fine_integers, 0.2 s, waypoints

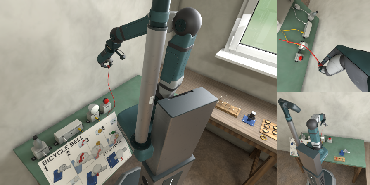R 429 120 430, 35 -43 -83, 34 89 -32, 0, tips 15 37 124, 16 58 125, 6 45 63. Camera -432 452 953, 66 -43 -61, -49 -87 9
42866,11992,42975,3689,26294,-5489,0,1489,3739,12376,1581,5826,12495,649,4505,6263

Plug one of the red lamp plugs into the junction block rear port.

40749,17060,40108,3466,26408,-5325,0,1627,5936,11478,2030,3570,11513,645,4513,6287
